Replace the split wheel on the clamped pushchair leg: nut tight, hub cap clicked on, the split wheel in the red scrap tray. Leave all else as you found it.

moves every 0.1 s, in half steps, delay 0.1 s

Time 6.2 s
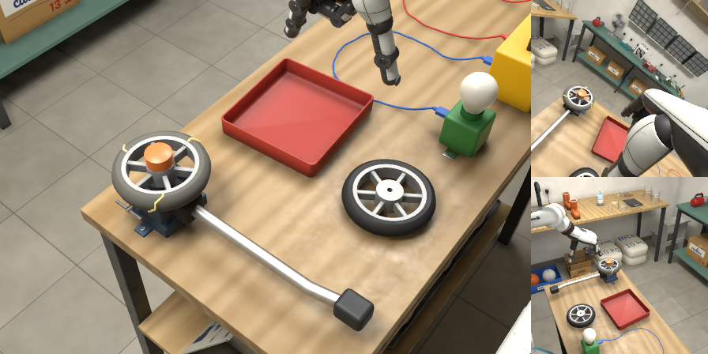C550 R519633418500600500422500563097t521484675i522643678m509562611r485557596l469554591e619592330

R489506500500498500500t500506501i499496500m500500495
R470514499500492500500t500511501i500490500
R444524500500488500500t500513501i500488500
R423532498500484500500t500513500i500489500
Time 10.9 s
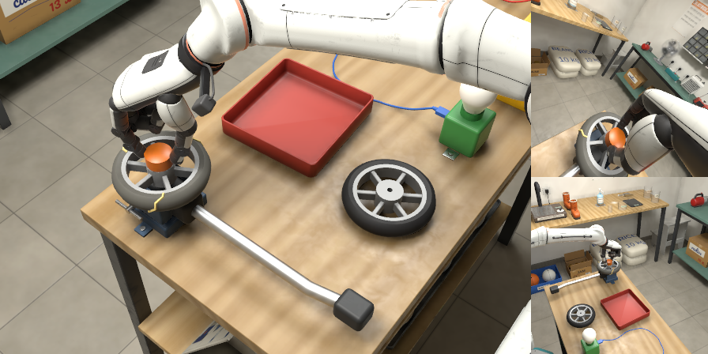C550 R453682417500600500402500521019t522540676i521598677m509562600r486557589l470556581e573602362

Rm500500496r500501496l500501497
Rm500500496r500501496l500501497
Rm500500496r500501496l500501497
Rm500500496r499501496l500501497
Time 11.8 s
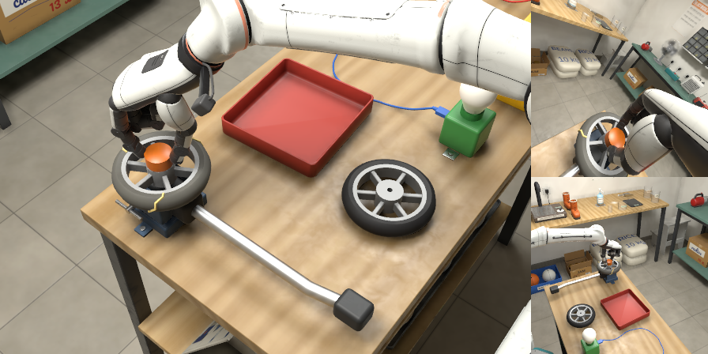C550 R453682417500600500402500521020t522539676i522597677m509564590r485560580l469559573e573602362

R503488499
R503484499
R503488499
R502494501
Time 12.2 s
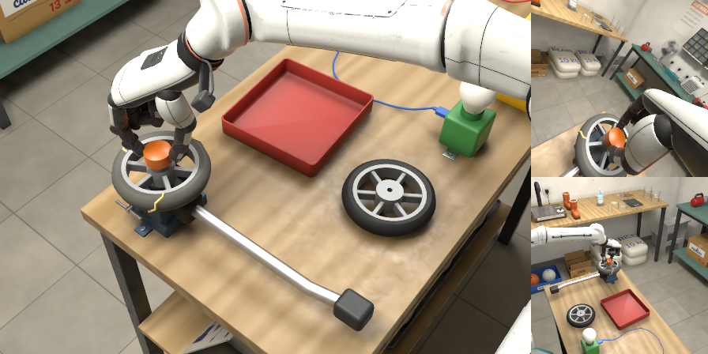C550 R453680417500600500402500521020t521539676i523597677m509564590r485560580l469559573e573602362

R502494501
hold
hold
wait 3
R504500500
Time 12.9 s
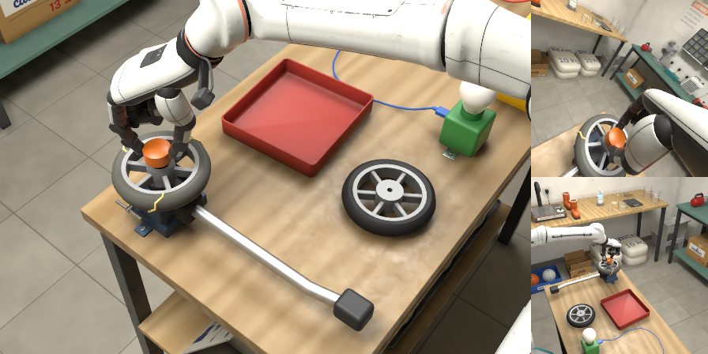C550 R453679417500600500402500521020t521539676i523597677m509564590r485560580l469559573e573602362

hold
hold
hold
R502474501
R509454499500504500500
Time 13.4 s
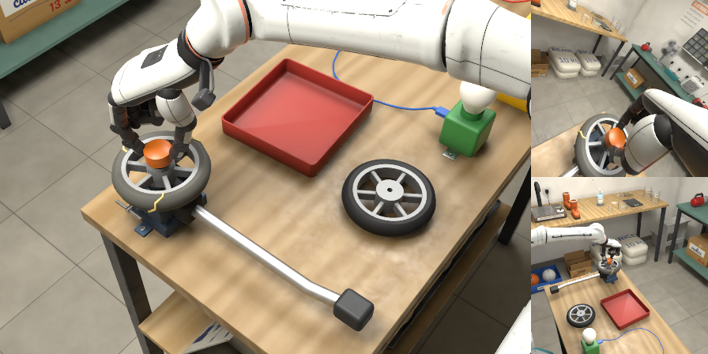C550 R453680417500600500402500521020t521539676i523597677m509564590r485560580l469559573e573602361

R534450496500514500500t505532490m500500499r500501499
R560462493500524500500
R580476492500530500500
R586492493500534500500
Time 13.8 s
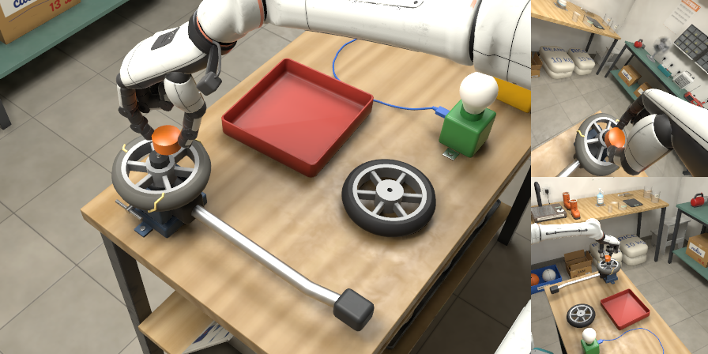C550 R460671416500600500405500531020t522539676i523597677m509564589r486561579l469559572e581598357

R587502491501536498500
R587504491501534498500
R589516492500534496500
R587532491500534496500
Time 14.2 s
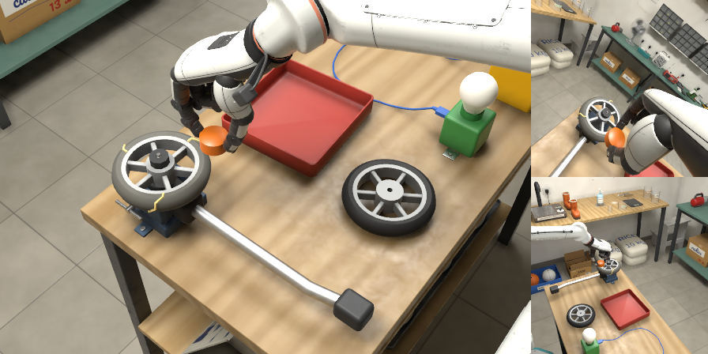C550 R478670415498600500416498554020t522539676i523597677m509564589r486561579l469559572e597593347

R578558492501532496500
R563576492501524496500
R545594494500518496500
R529602496500512496500
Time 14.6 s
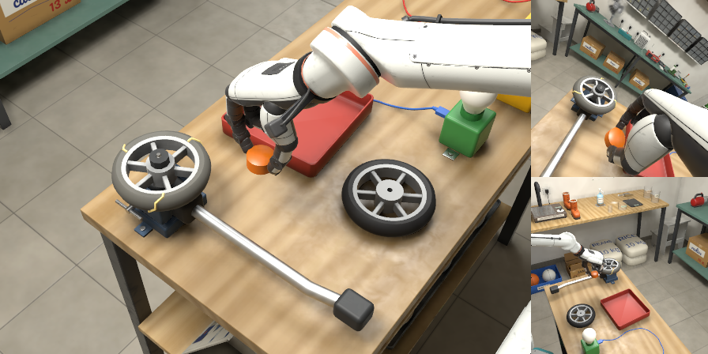C550 R495682413499600500431499572020t522539676i523597677m509564589r486561579l469559572e607591341

R516600498501504498500
R509596499
R504572500
R503548499
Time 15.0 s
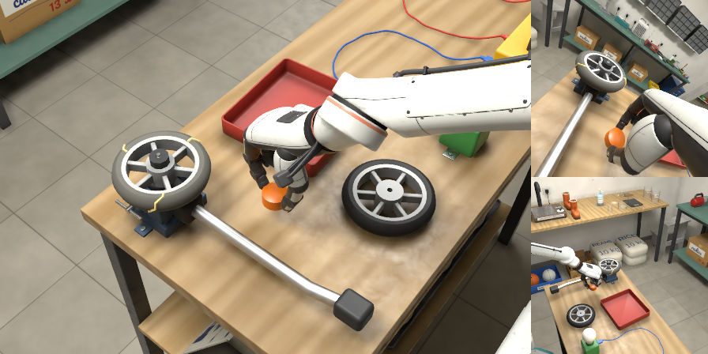C550 R499703413500600500435500576020t522539676i523597677m509564589r486561579l469559572e602592344

R501522498
hold
hold
hold
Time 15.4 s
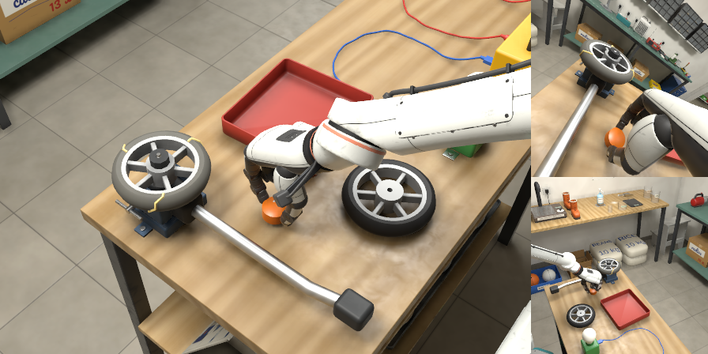C550 R499710412500600500435500576020t522539676i523597677m509564589r486561579l469559572e599592345

R502502501
R502506501
R502510501
R502510501
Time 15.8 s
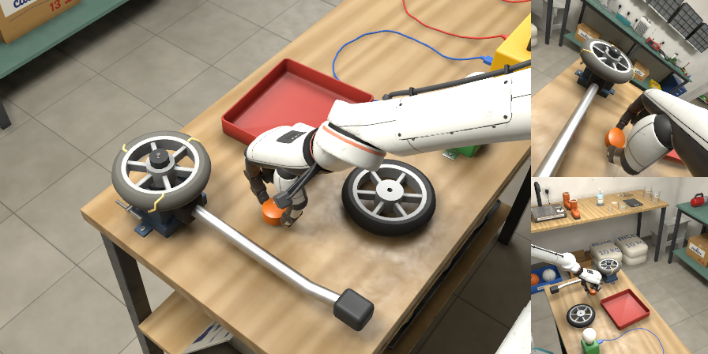C550 R499711412500600500435500576020t522539676i523597677m509564589r486561579l469559572e599592346

R502508501
R502508501
R502498501
hold
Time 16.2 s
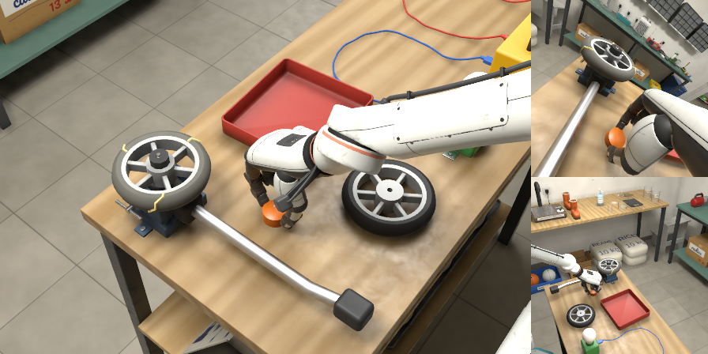C550 R499713413500600500435500576020t522539676i523597677m509564589r486561579l469559572e598592346

hold
hold
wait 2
Rt504525493i503475493
Rt501509498i500491498
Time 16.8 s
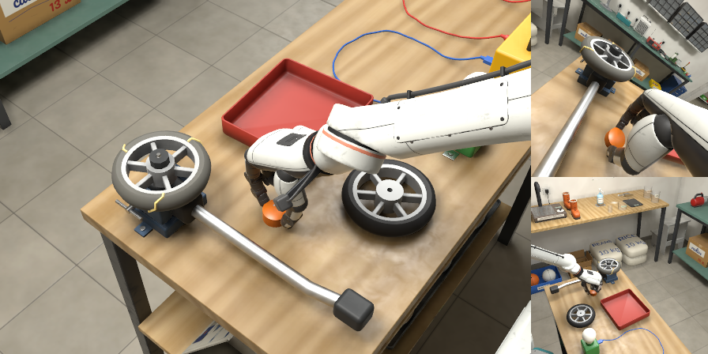C550 R499713413500600500435500576020t522539676i523597677m509564589r486561579l469559572e598592346

Rt500499500i500501500
Rt500499500i500501500
Rt500498500i501502500
Rt500498500i500502500
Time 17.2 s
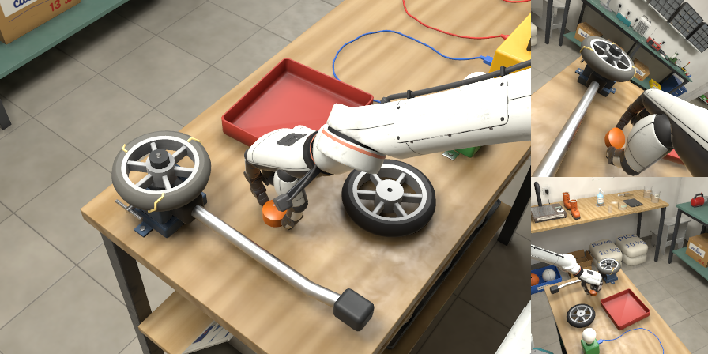C550 R499712413500600500435500576024t522537676i522599678m509564589r486561579l469559572e598592346

Rt500493500i500505500m500499503r500499502l500499502
Rt499491500i499507500m500499508r500496504l500500504
Rt499493500i499505500m500497510r500497509l501497507
Ri499501500m500498510r500499506l501499504
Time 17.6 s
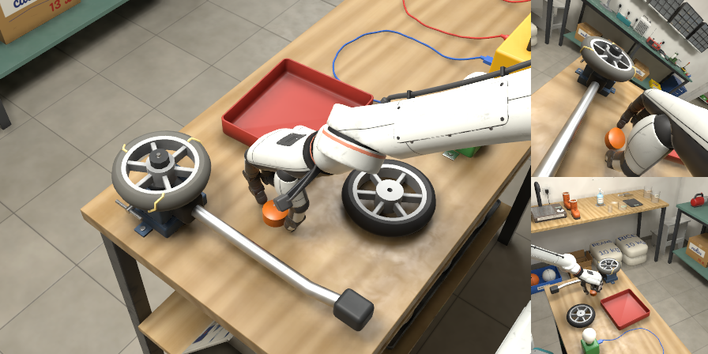C550 R499713413500600500435500576033t522529676i522605678m509562594r486558582l468559575e598592346

R503496499m500500508r500500504l501498507
R503476499m500501506r500500503l501499505
R500452500l501498504
R499426502500502500500r500500503l501500502
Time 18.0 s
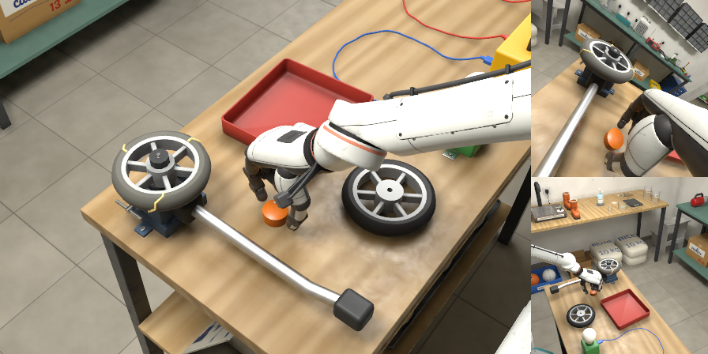C550 R499709413500600500435500576035t521527676i521605678m509562604r486557589l469556583e599592345

R497412501r500500503l500500501
R487400501500504500500r500500503
R471402502501506498500r500500503
R451410505499510497500
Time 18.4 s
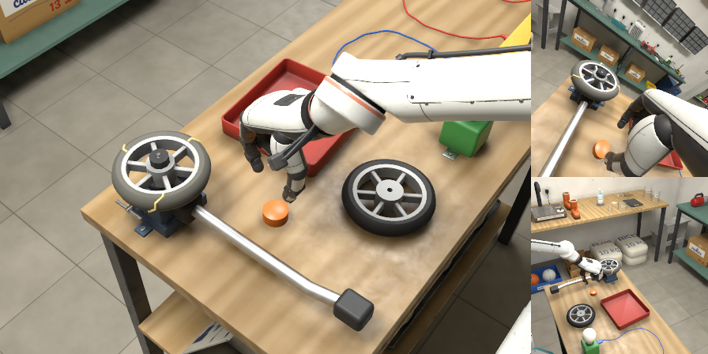C550 R497690413499600500437499578035t521527676i521605678m509562605r486557593l469556584e606591341

R435424507498516499500t500502500i500498500r500500501
R419442510500520500500t500505500i500496500
R408460510501522498500
R401480511500524500500t500500501i500500501
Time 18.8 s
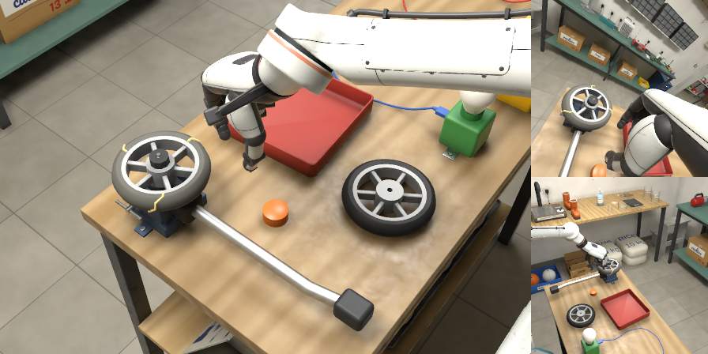C550 R482675414500600500447500585031t521530676i521603678m509562605r486557594l469556584e597592345

R398490510502524501500t501508499i501492499m500500499r500500498l501500499
R402498509502524501500t500501500i500498500m500500501r499500500l501500501
R413502509502522501500t501510498i501489498m500500499r500500499l501500499
R441514507501514503500t499498501i499502501m500500501r500500501l500500501
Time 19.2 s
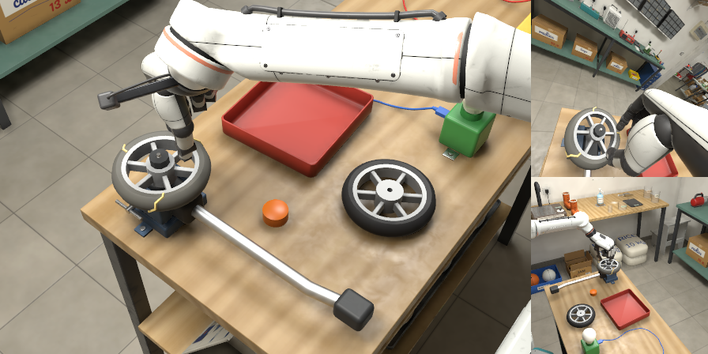C550 R460673417501600500464501593024t522535676i522599678m509561605r486557593l470556584e575599352

R469520503501508503500
R491514501t499495501i499505501
hold
hold
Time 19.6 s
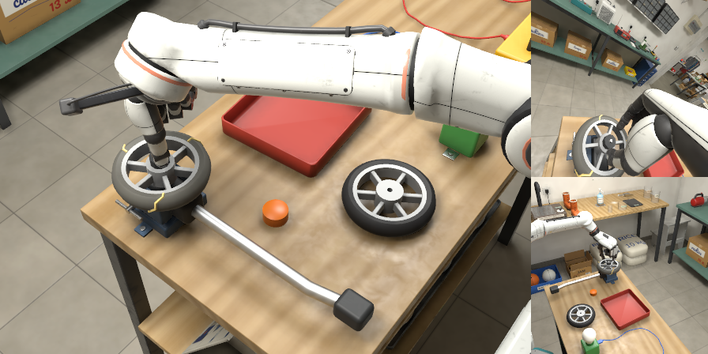C550 R453676417501600500470500595026t521533677i521600678m509562605r486557594l469556585e565604354

hold
R501514503
R501530503
R502536501
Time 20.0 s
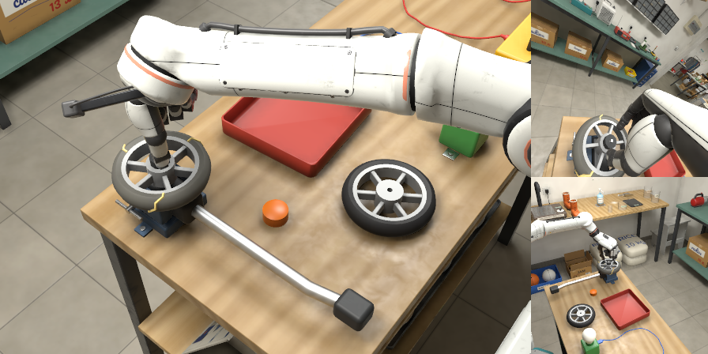C550 R453678417500600500469500595027t521533677i521600678m509562605r486557594l469556585e565604354

R503526499
R503514499
hold
hold
